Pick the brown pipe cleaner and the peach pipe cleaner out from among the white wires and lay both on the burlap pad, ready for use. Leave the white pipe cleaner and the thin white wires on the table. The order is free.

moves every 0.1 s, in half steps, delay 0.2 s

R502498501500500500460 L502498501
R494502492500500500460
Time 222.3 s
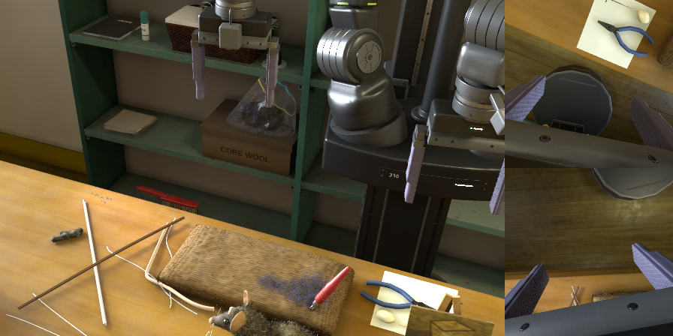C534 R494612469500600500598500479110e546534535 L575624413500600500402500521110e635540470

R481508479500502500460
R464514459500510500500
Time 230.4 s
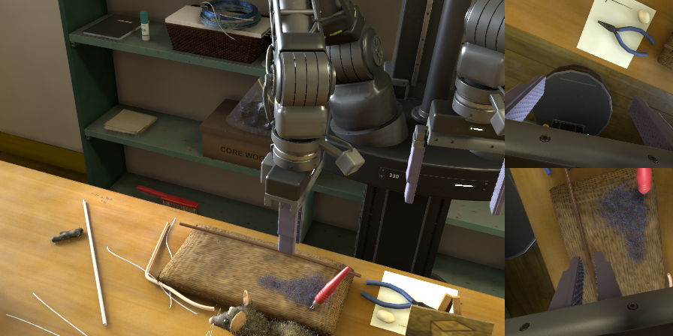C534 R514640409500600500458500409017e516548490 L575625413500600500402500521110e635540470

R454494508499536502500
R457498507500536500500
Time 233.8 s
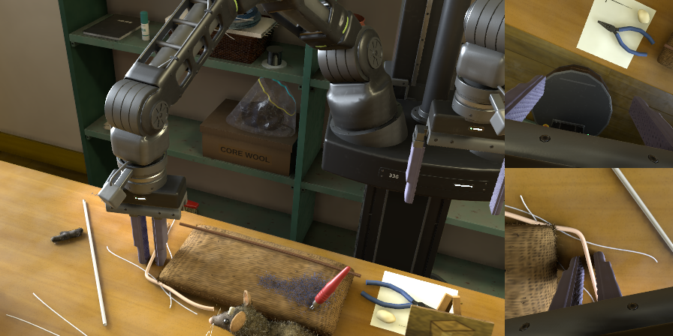C534 R463657415500600500401500515017e504561484 L575625412500600500402500521110e635540470

hold
hold
hold
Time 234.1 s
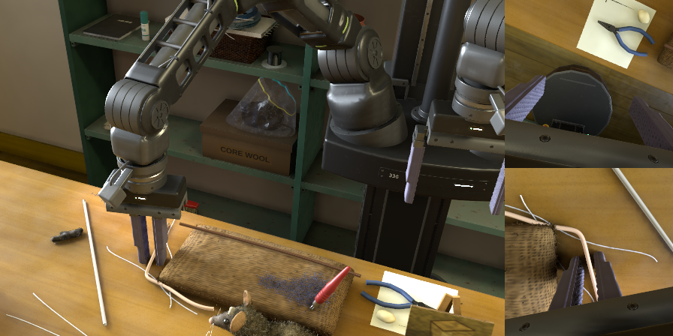C534 R463657415500600500401500515016e504561484 L575625412500600500402500521110e635540470

hold
hold
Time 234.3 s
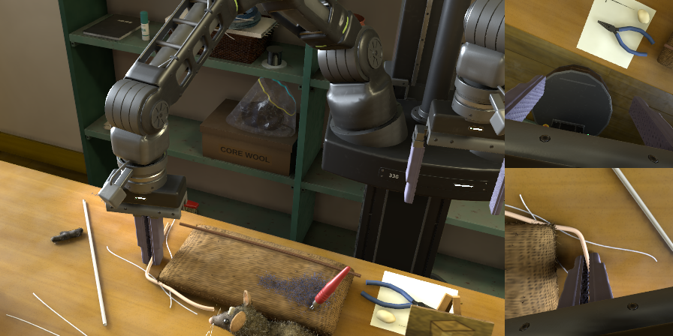C534 R463657415500600500401500515005e504561484 L575625413500600500402500521110e635540470

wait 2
R494490492
R489480485
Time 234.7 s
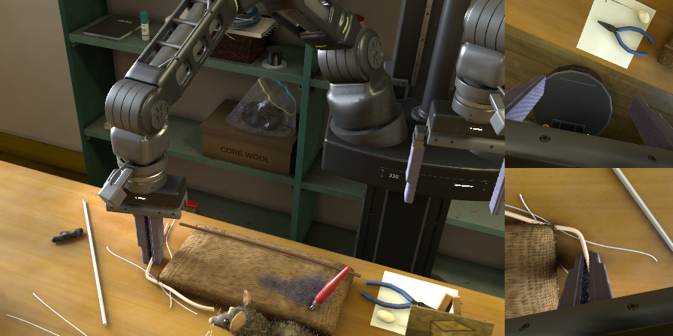C534 R463657415500600500401500516005e504561484 L575625412500600500402500521110e635540470

R493464486
R502444489
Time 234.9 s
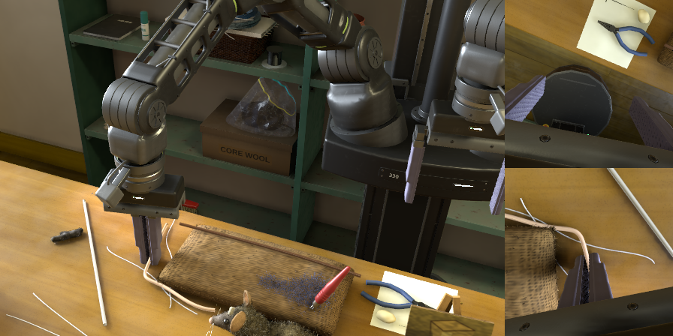C534 R462655414501600500401501515005e504563483 L575625412500600500402500521110e635540470

R521424491
R542412494
